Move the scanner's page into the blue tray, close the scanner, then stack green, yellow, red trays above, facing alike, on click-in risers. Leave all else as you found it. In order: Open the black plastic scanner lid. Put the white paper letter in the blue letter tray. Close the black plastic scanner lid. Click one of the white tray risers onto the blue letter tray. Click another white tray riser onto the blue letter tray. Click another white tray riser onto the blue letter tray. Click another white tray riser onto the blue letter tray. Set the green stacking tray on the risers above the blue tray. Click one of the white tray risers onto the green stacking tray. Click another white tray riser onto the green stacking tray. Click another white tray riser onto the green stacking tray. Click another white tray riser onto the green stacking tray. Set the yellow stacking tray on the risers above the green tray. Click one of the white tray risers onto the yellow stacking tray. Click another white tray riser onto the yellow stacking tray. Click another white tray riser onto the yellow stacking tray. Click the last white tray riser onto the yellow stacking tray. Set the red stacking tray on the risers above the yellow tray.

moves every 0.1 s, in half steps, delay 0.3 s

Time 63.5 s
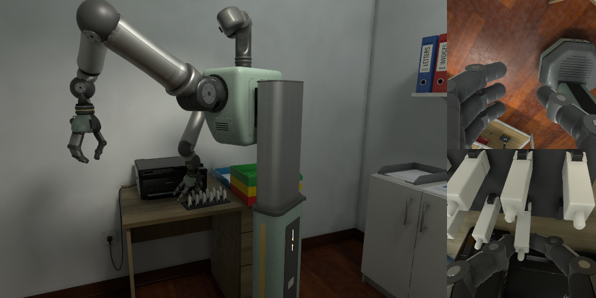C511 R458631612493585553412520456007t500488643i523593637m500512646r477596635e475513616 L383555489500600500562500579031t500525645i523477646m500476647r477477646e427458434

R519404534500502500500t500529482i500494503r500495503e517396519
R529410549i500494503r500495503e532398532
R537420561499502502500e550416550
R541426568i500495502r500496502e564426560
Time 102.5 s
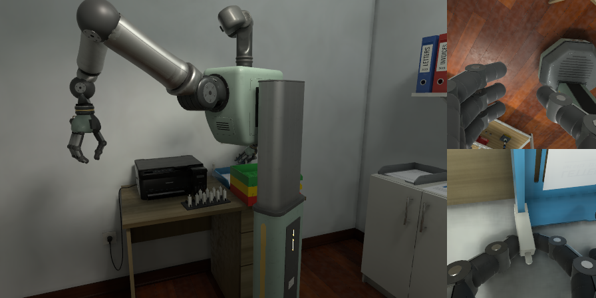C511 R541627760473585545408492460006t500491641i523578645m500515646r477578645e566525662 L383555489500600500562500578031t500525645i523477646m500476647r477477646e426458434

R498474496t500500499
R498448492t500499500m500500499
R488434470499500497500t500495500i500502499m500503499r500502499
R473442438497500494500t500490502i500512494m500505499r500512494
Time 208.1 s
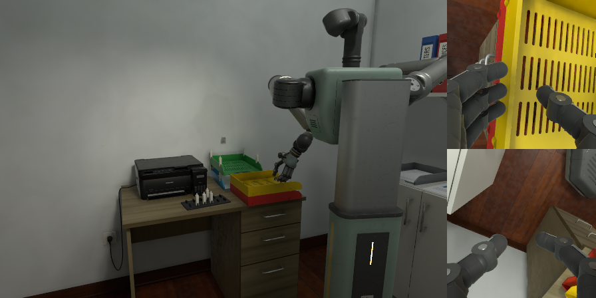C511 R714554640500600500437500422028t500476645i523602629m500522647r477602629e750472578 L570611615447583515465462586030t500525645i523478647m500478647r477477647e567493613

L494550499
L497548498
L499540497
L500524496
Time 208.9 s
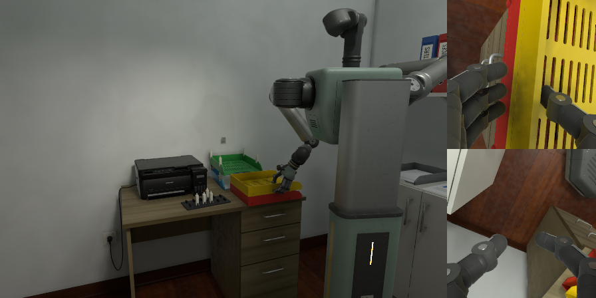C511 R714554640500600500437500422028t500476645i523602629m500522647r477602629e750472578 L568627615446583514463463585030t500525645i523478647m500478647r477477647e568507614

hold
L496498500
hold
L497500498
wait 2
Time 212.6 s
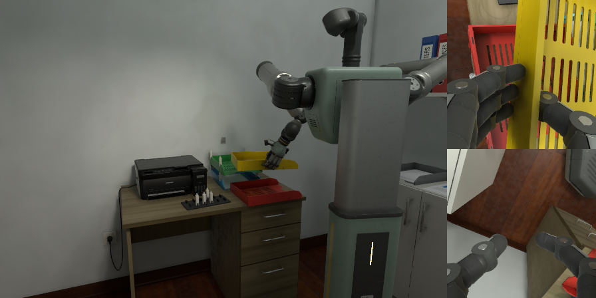C511 R714554640500600500437500422028t500476645i523602629m500522647r477602629e750471578 L555595619453584528490464593003t500511645i523495645m500490646r477486645e549475609

L425476549502536501500i500514493e334542408
L429476551502538501500e347558393
L435478560503538499500e372566389
L440482567503538499500e402566397
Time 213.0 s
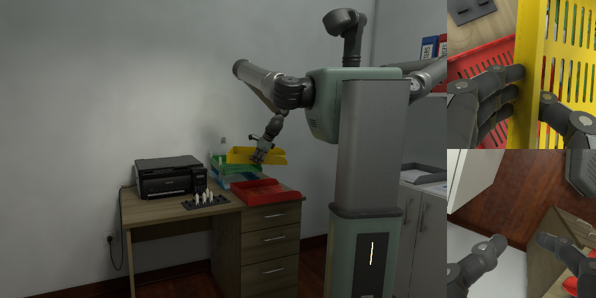C511 R714554640500600500437500422028t500476645i523602629m500522647r477602629e750471578 L540590631463584540516464592003t500511645i523495645m500490646r477486645e517476597

L440488572503538499500e430562413
L439490578503538499500e453548433
L439490578503538499500e472528456
L441490577503540499500e487512479
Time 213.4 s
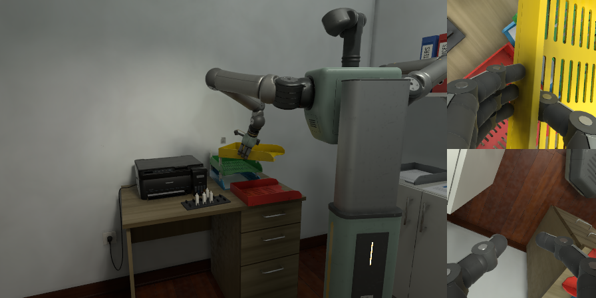C511 R714554640500600500437500422028t500476645i523602629m500522647r477602629e750471577 L527586642473584547537464586003t500511645i523495645m500490646r477486645e489488574

L445492575503540499500e498504496
L444492576503538499500e506502513
L447490580502538497500e515502530
L447492580502536497500e523504544
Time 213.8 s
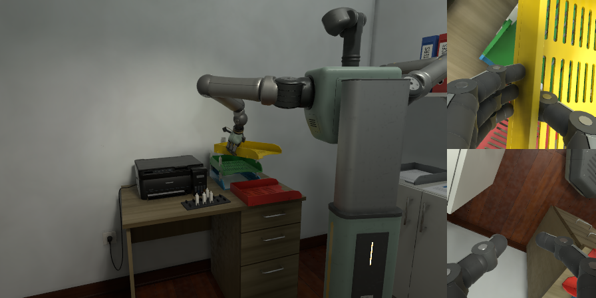C511 R714554640500600500437500422028t500476645i523602629m500522647r477602629e750471578 L513585659486584552560465572003t500511645i523495645m500490646r477486645e483494564

L452494583503532499500e535506560
L463498580503524499500e545510570
L471502573503518499500
L476500565503512499500
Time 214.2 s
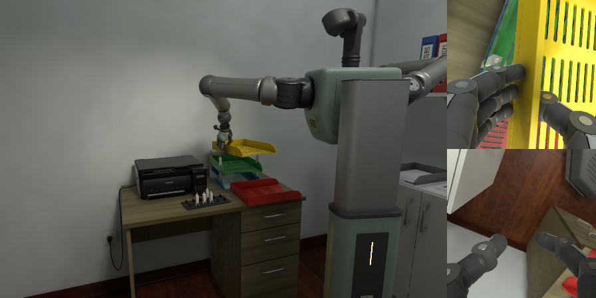C511 R714554640500600500437500422028t500476645i523602629m500522647r477602629e750471578 L499584678504585553579465550003t500511645i523495645m500490646r477486645e486495570

L481502553501510498500
L484500548501508498500i500513494
L491498527503504499500
hold
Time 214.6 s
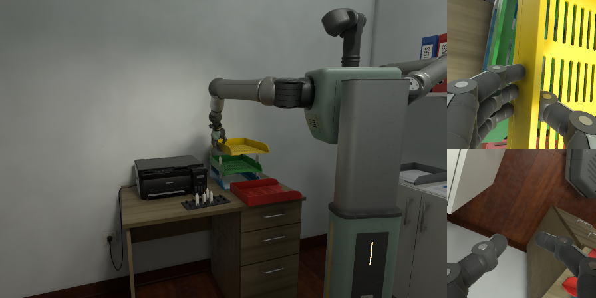C511 R714554640500600500437500422028t500476645i523602629m500522647r477602629e750471577 L492585694511584552586465538003t500511645i523495645m500490646r477486645e496498584

hold
hold
L500496496
hold
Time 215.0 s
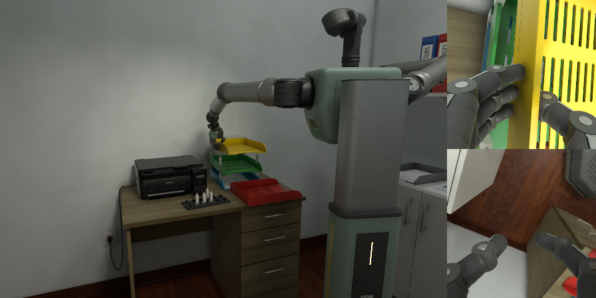C511 R714554640500600500437500422028t500476645i523602629m500522647r477602629e750472577 L490585702514584552587465534003t500511645i523495645m500490646r477486645e503501592

L502498497
L505496496502500497500
hold
Lm500521489r500518492
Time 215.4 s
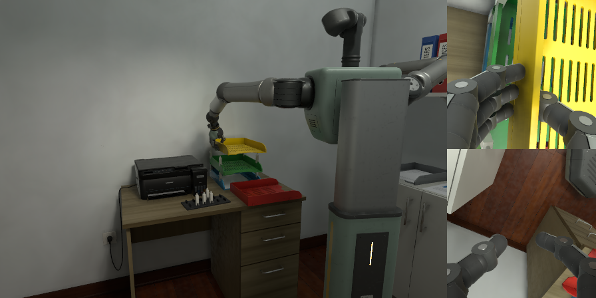C511 R714554640500600500437500422028t500476645i523602629m500522647r477602629e750471577 L489585701513584552587465534003t500511645i523495645m500490646r477486645e503501592

hold
hold
L486506501502504497500
L473514507505508496500
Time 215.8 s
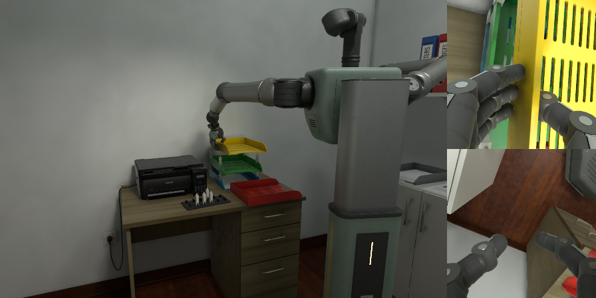C511 R714554640500600500437500422028t500476645i523602629m500522647r477602629e750471577 L490585701514584553587464534003t500511645i523495645m500490646r477487645e503501592

L474520506505506496500
L483518502505504496500
L492510498
hold
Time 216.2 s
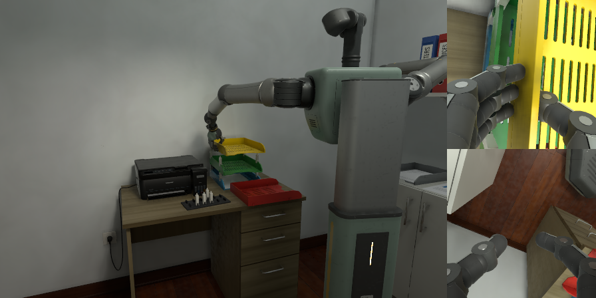C511 R714554640500600500437500422028t500476645i523602629m500522647r477602629e750471577 L487587702517583553587463531003t500511645i523495645m500491646r477487645e505505594

hold
hold
hold
hold
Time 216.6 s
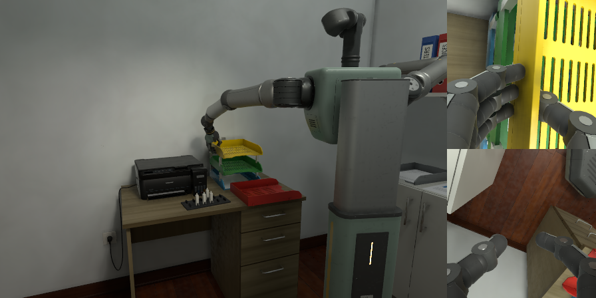C511 R714554640500600500437500422028t500476645i523602629m500522647r477602629e750471577 L484590703518582554588461529003t500511645i523495645m500491646r477487645e508510595

L503500495
L501504494
L501506494
L502506497i500512495
L503508495500500500500
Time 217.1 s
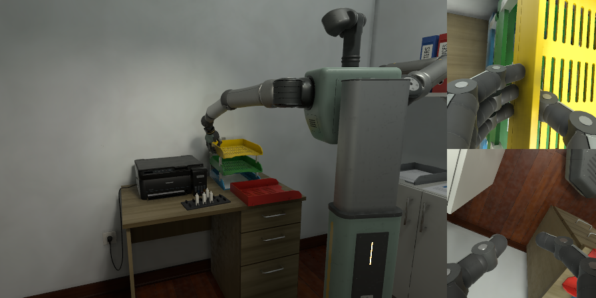C511 R714554640500600500437500422028t500476645i523602629m500522647r477602629e750471577 L484590703518582554588461529003t500511645i523495645m500491646r477487645e508510595

L503508495499500502500
L503506495500500504500
L506508494499500506500
L500496496502500497500
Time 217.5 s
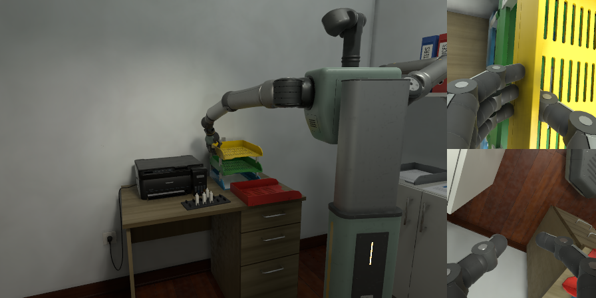C511 R714554640500600500437500422028t500476645i523602629m500522647r477602629e750471577 L484593703518582554588462529003t500511645i523494646m500491646r477487645e509512596

L500496496501500494500
hold
hold
hold
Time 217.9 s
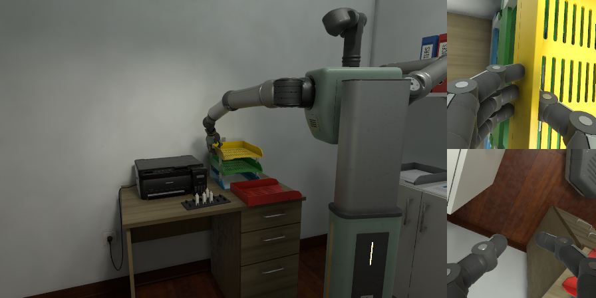C511 R714554640500600500437500422028t500476645i523602629m500522647r477602629e750471577 L485593703516583554589464529003t500511645i523494646m500491646r477487645e509511596

hold
R475514492500496500500 L503498495498500499500t500475485i500510496m500516492r500514494
R445532487500492500500 Lt500491496i500503499m500506498r500505499
R425546482500488500500 L503498495t500501500i500499500m500499500r500499500
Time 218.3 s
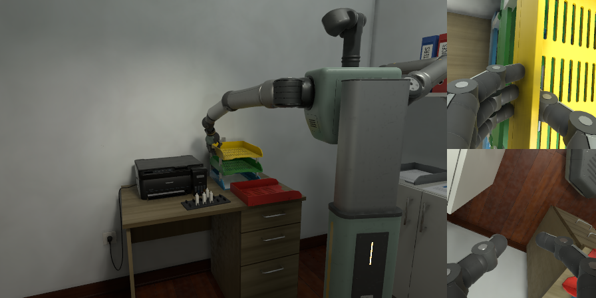C511 R714554640500600500437500422028t500476645i523602629m500522647r477602629e750471577 L484593704516583554589464529003t500511645i523494646m500491646r477487645e509511596

R414550480500486500500 L501494494
R408552479500484500500e460490553 L501474494i500499500m500499500r500499500
R406554478501484503500 L500448496t500500499i500499500m500499500r500499500
R409554477501486503500e457516563 L500430496t500502500i500497500m500498500r500498500
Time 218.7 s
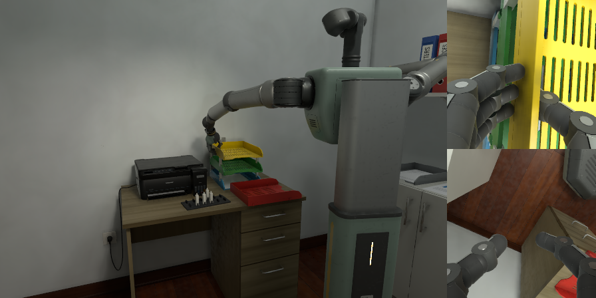C511 R704560638501600500441500419028t500476645i523602629m500522647r477602629e748472582 L485593704516583553589464530005t500512645i523494646m500490646r477486646e510512597

R409554477501486503500e452522567 L502426489500498500500t500507499i500491500m500493499r500493500
R411554478501484503500 L506428473498484496500t500511499i500486500m500490500r500487500
R411554478500484500500 L512436451493468492500t500511499r500488500
R407554476500486500500 L519452432488454489500t500506500r500494501
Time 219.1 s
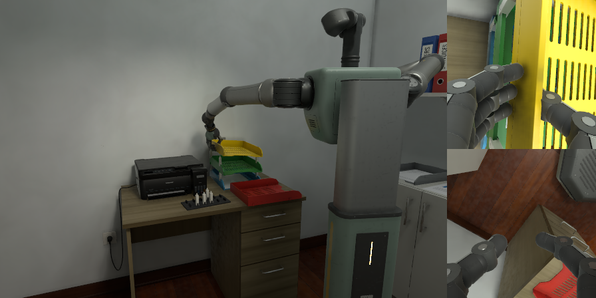C511 R687570634501600500449500414028t500476645i523602629m500522647r477602629e739472594 L484586704517583553588464529009t500514645i523493646m500488647r477484646e507505595

R408552479501486503500 L522470422486446488500t500502500r500500501
R410554480501484503500e416528557 L524478419487444486500t500499500r500503500
R413554479499484502500e404524553 L526480420487442486500r500503500
R414552480500486500500e406532547 L524482424486442485500r500503500
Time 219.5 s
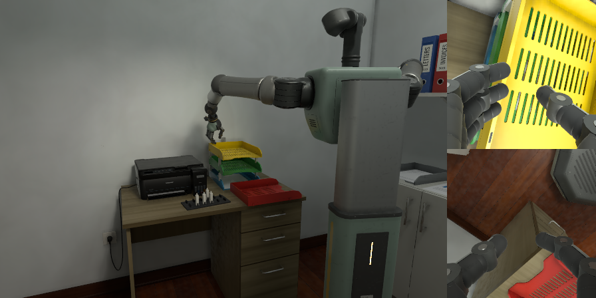C511 R667582630501600500460500409028t500476645i523602629m500522647r477602629e724476608 L486572697511584553581461544028t500524645i523480646m500479647r477472646e496492583

R416550481502486501500e412540539 L524482424486444485500r500503500
R427544483501488503500e426536529 L524482424486444485500r500503500
R442536485501490503500 L525480422485442487500
R470518492 L526482420485442487500
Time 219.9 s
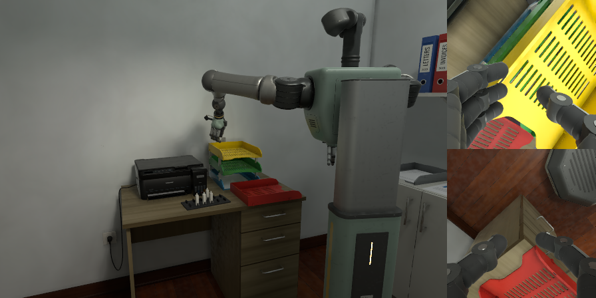C511 R645596625501600500471500404028t500476645i523602629m500522647r477602629e704482620 L491567678497589546545460580029t500524645i523478646m500478647r477475646e487489571

R495504497 L526482423486444485500
L524482424486444485500e501478491
R504498498500500500500 L524482424485442487500e503466490
L522480422485442487500e506458490
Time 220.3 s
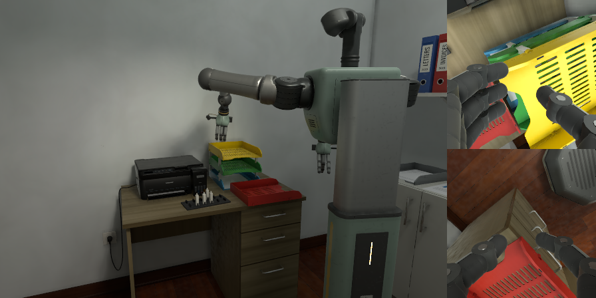C511 R632604623500600500478500402028t500476645i523602629m500522647r477602629e691488624 L495564661490593534503466594029t500524645i523478646m500478647r477477646e485487566

L520482421486442485500e504464486
L520482421486442485500e503466483
L521482420486440485500e502470480
L522480422486442485500e500476477
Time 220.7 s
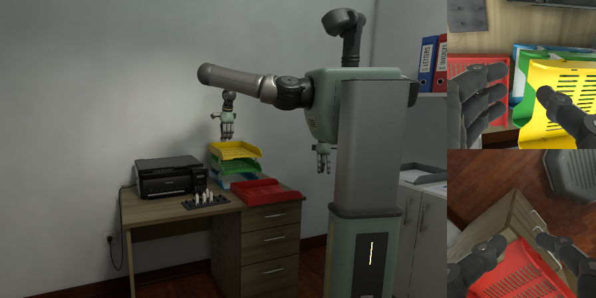C511 R632604623500600500478500402028t500476645i523602629m500522647r477602629e691488624 L499560646488597522465475590029t500524645i523478646m500478647r477477646e484481561

L522482422486444485500e497480473
L518484434488452489500e497480473
L514486448491462492500e500482479
L511492469494478494500e502490489
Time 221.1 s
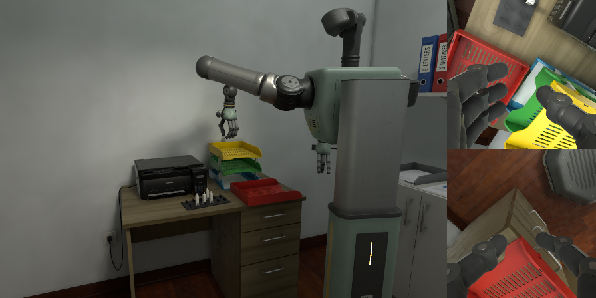C511 R632604623500600500478500402028t500476645i523602629m500522647r477602629e691488624 L504556628494600507424490565029t500524645i523478646m500478647r477477646e483475555

L506496490
hold
hold
hold
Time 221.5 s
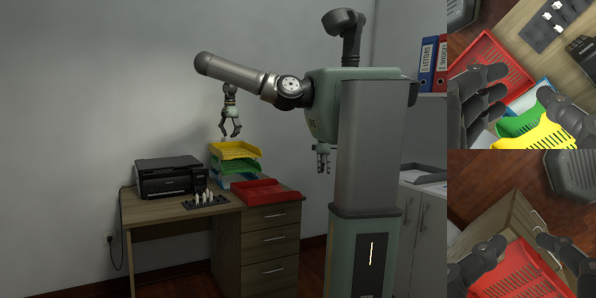C511 R632604623500600500478500402028t500476645i523602629m500522647r477602629e691488624 L506554617499600500409499542029t500524645i523478646m500478647r477477646e482472549

L502498497
R504500498
R507500500 L502498497
R507500500
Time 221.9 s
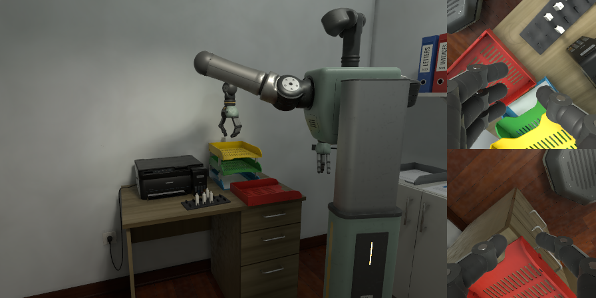C511 R632604623500600500478500402028t500476645i523602629m500522647r477602629e691488624 L507554617500600500409500541029t500524645i523478646m500478647r477477646e482472549

hold
hold
hold
B501503503
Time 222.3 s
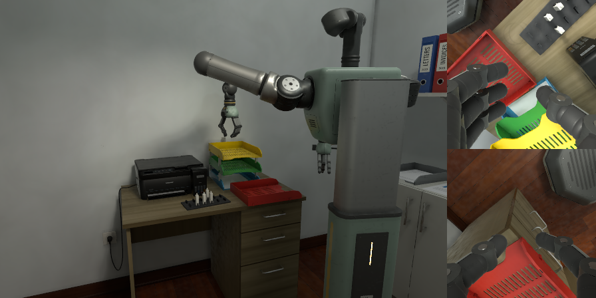C511 R633604623500600500478500402028t500476645i523602629m500522647r477602629e692488624 L507554616500600500409500541029t500524645i523478646m500478647r477477646e482472549

B504513513
L499498497 B509527526
B513540538
B515548545
B516554551
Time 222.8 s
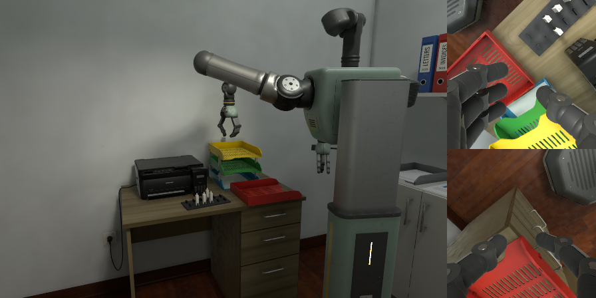C511 R630604623500600500479500402028t500476645i523602629m500522647r477602629e688488626 L504553615499600500408500540029t500524645i523478646m500478647r477477646e480472547

B516554552
B514548546
B512538537
B508526526
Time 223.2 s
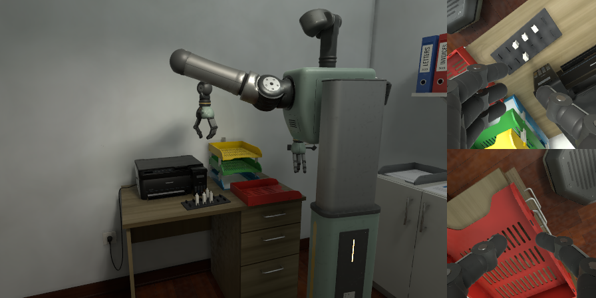C511 R600604627500600500490500400028t500476645i523602629m500522647r477602629e652488637 L476554605500600499404500530029t500524645i523478646m500478647r477477646e456472532

B504513514
R511500502 B504508509
B510513516
B518526530
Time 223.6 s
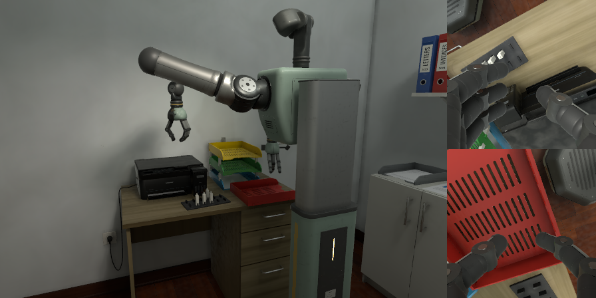C511 R563604626501600500504500400028t500476645i523602629m500522647r477602629e621488643 L442554587501600500401501516029t500524645i523478646m500478647r477477646e438472515

B525539542
B529547549
B531550553
B530548552
